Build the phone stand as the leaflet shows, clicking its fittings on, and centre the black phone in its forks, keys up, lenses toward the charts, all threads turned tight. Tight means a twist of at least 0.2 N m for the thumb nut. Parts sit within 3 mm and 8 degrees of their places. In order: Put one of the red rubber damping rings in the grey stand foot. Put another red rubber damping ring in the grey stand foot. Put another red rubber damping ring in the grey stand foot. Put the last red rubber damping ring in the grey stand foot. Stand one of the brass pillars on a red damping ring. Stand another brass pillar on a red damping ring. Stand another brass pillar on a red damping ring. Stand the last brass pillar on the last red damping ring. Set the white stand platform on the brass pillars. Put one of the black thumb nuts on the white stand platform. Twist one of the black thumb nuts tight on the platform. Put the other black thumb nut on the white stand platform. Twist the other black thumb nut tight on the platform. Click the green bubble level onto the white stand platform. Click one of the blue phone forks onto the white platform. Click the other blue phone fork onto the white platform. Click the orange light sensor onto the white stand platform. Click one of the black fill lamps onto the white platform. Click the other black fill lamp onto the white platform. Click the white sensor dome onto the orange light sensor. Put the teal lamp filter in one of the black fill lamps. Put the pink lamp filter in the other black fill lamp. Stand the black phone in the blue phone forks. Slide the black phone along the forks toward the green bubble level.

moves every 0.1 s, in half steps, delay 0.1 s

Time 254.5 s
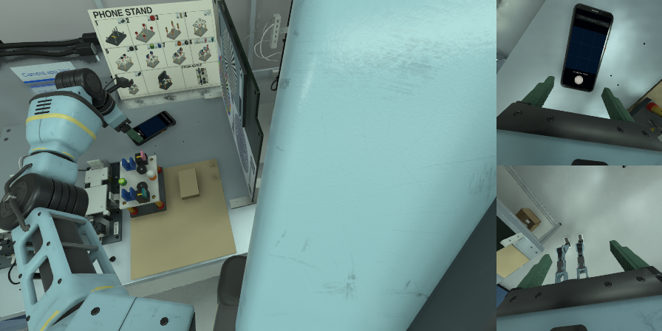C560 R591592306499600499599500487110e653572279 L410659373515598513568499427090e415604289

L505526505
L506534507
L503534505501500502500
L503526503
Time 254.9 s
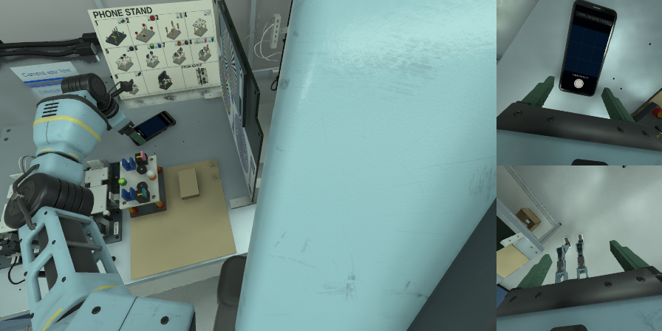C560 R591592306499600499599500487110e653572279 L411665373515598513568499427090e417607291

L502514501
hold
hold
L500500500500500500470
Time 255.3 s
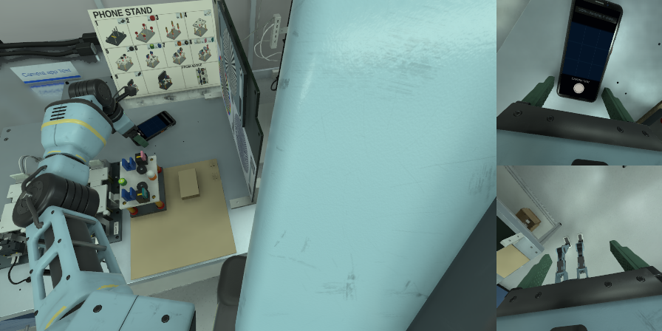C560 R591592306499600499599500487110e653572279 L412668374514598513568500427090e418608291

hold
hold
hold
hold
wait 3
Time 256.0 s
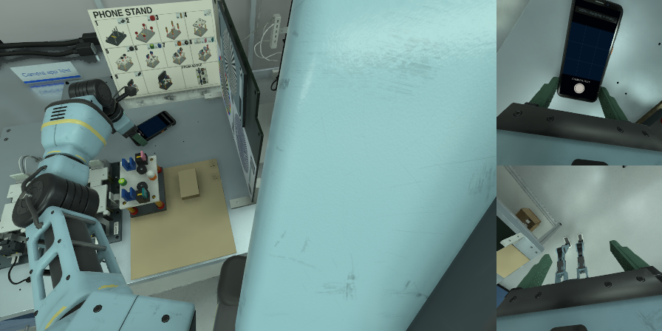C560 R591592306499600499599500487110e653572279 L412668374514598513568500427076e418608291

L500492500
L500480500
L500460500
L500446500
L500446500
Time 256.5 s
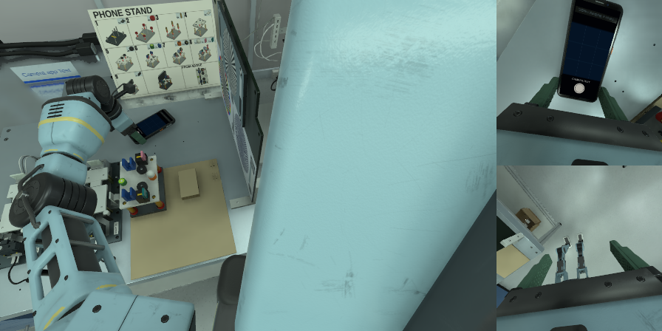C560 R591592306500600499599500487110e653572279 L412662374514598513568500427076e416605290

L500460500
L500478500
hold
L500498500
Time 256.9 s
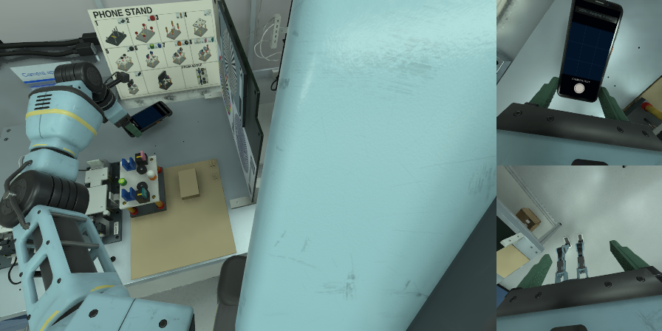C560 R591592306500600499599500487110e653572279 L412655374514598513568500427076e415603290

hold
L500498500501500498500
hold
L500500500
hold
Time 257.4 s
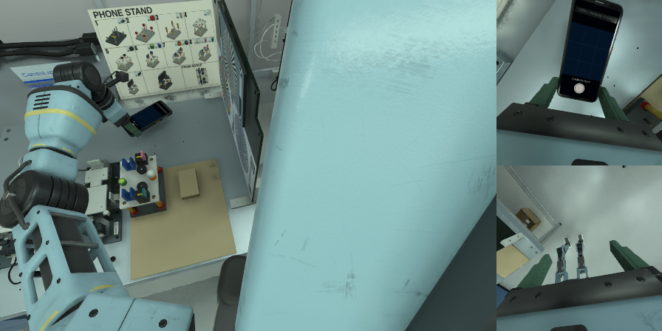C560 R591592306500600499599500487110e653572279 L412655374515598513568500427076e415603290

hold
L500484500
L501462498
L502426493499498496500
L506400482497496488500e481462492
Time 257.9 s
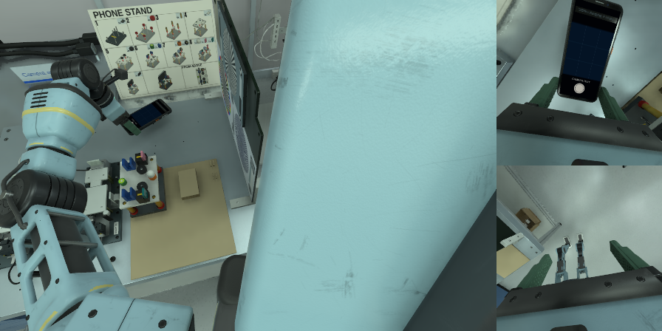C560 R591592306500600499599500487110e653572279 L412650373515598513568500427076e414601290

L518392450492484469500e461466469
L528406416487474450500
L531438399484470440500
L532468394481468437500
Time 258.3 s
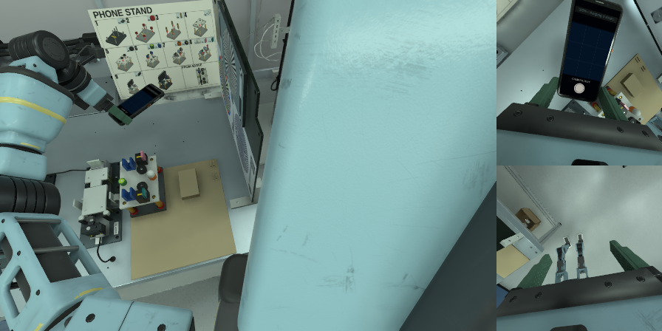C560 R591592306499600499599500487110e653573280 L416629361537592511575477438076e404597278

L531486405482470441500
L526488419484474448500
L524488425486478454500
L518490444488482464500
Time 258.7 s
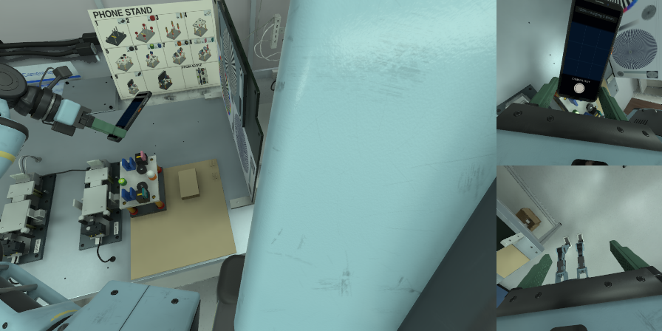C560 R591592306499600499599500487110e653573280 L422626342568572512569441458076e393590257

L510494466494488477500
L507498480496492485500
L506498484497494488500
L506498482497494488500
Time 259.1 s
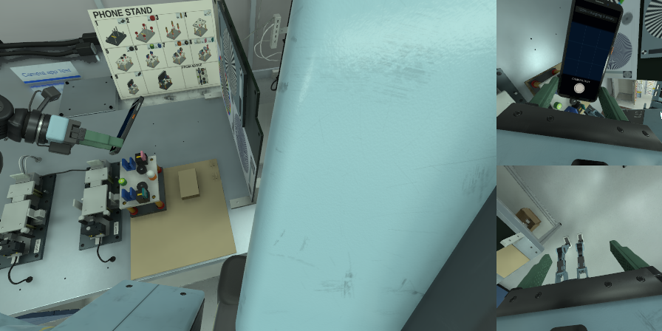C560 R591592306499600499599500487110e653573280 L425625335578561515562429467076e391580250

L505496480497494488500e498474484
L503496481497492488500e498476484
L504496482497492488500
L506498482497494488500
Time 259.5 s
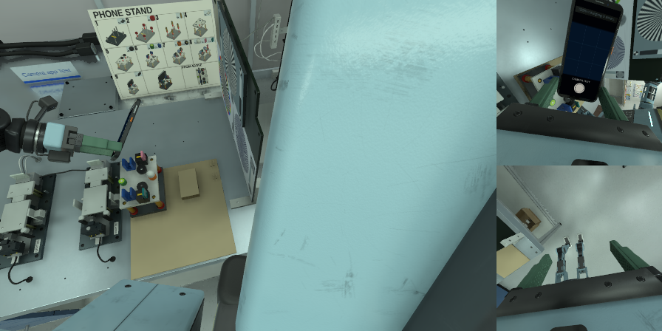C560 R591592306499600499599500487110e653572280 L426624331582554518557423472076e390575246

L503496481497494488500e499484482
L503496481499494488500e496504478
L504496482499494488500e495516474
L506496482497494488500e496518476
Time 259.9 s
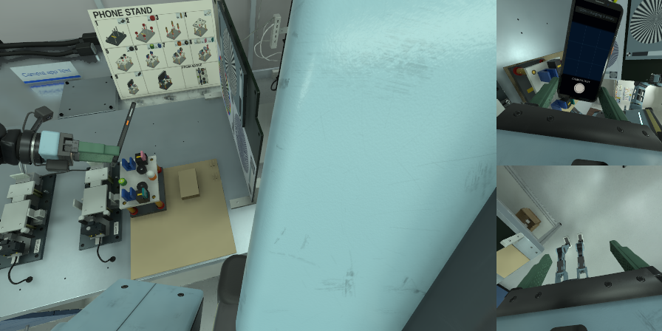C560 R591592306499600499599500487110e653572279 L427624327586548521552418476076e390574242

L506498482497494488500e497516472
L506496482497496488500e497522472
L504494482497496488500e497524474
L504496482499494488500e497526474
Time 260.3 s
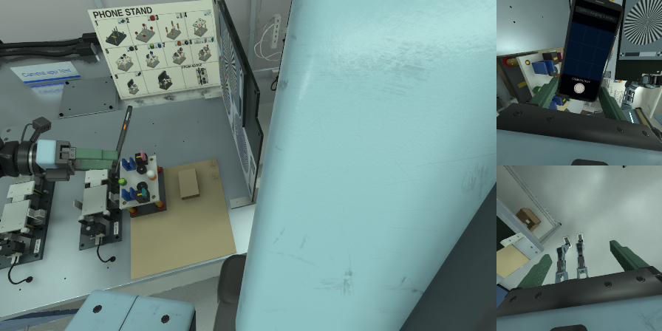C560 R591592306499600499599500487110e653572280 L428623323588541523545413481076e389579236

L506498484499494488500e499522471
L506496484497494488500e500518475
L504496482497494488500e501518471
L504496482499494490500e501520473
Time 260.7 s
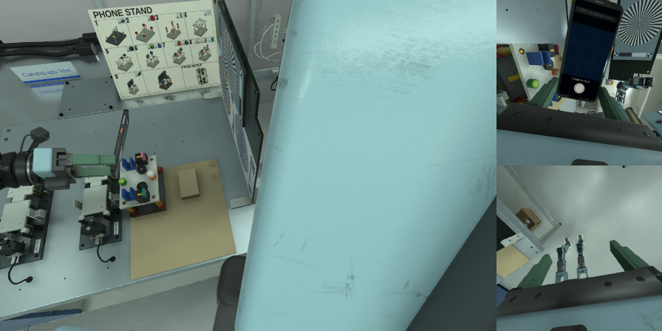C560 R591593306499600499599500487110e653573280 L429623319590534526539409485076e389583231

L504496482499494490500e501524473
L504498482497494488500e503526470
L504496482496494486500e504524468
Re502502499 L509494463494488477500e511544441
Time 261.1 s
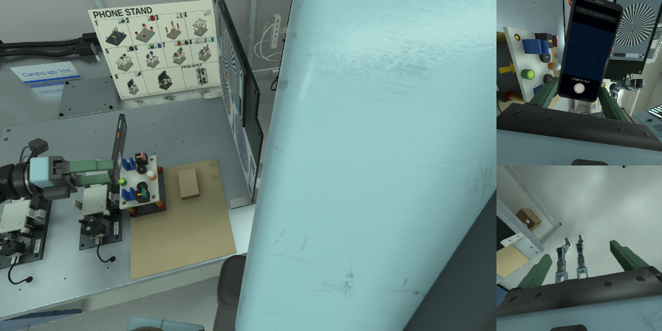C560 R591592306499600499599500487110e653572279 L430622315591527530532406489076e390588224

L513490439490480461500e528570402
L513492430488476456500e543586389
L510502446493482465500e543574418
L508514469496490478500e533554452
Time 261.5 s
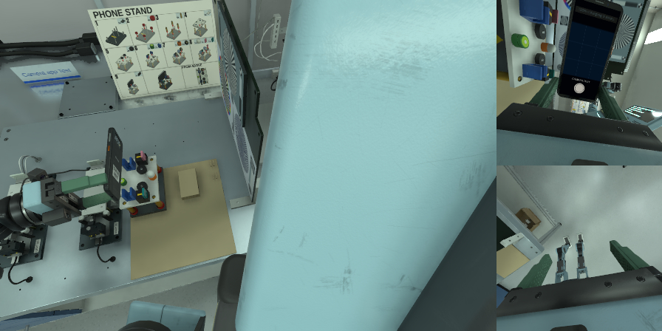C560 R591592306499600500599500487110e653572279 L432621303590506542507400499076e397604205

L503528489e522546482
L499530498e517542495
L500518500e512530499
Le508516498
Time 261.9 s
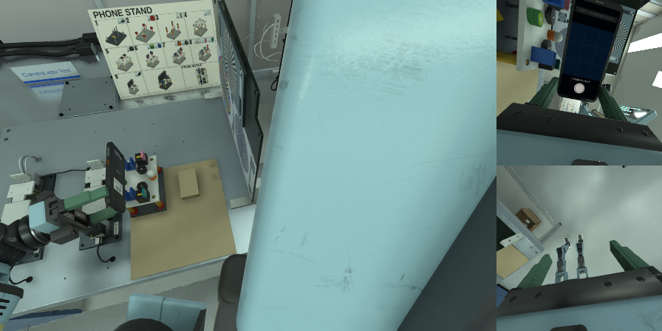C560 R591592306500600499599500487110e653572279 L433627301589500545500400500076e401612203

hold
hold
hold
hold
